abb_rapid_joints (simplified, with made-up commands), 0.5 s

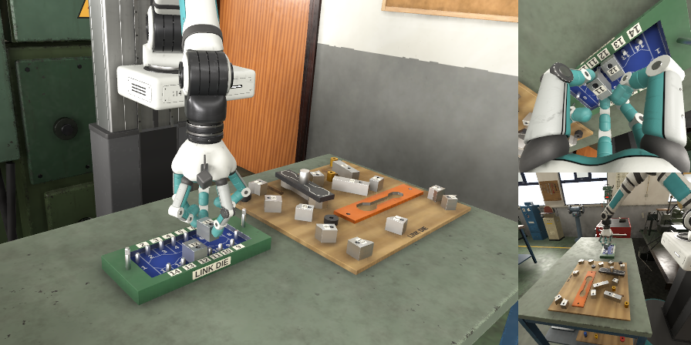R joints 27 39 98 0 43 153, 560 -251 76, 0 0 -100, -100 0 0, 26, tips 0 -37 146, 26 -8 108, 7 11 147, -7 11 147, -25 -9 108. Torso joints 742. Base. Camera 1150 -684 457, -68 64 -36, 67 74 6
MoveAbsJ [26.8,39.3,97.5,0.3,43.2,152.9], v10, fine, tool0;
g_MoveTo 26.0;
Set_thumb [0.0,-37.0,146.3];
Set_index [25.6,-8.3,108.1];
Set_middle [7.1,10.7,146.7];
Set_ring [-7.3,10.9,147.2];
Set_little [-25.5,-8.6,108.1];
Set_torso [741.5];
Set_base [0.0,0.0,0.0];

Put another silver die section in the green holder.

MoveAbsJ [26.9,40.5,97.7,0.3,41.5,153.6], v30, fine, tool0;
g_MoveTo 11.1;
Set_thumb [0.0,-27.0,142.6];
Set_index [25.6,-8.2,108.5];
Set_middle [3.6,4.3,143.1];
Set_ring [-3.6,3.5,142.8];
Set_little [-25.5,-8.5,108.4];
Set_base [-0.2,0.1,0.0];
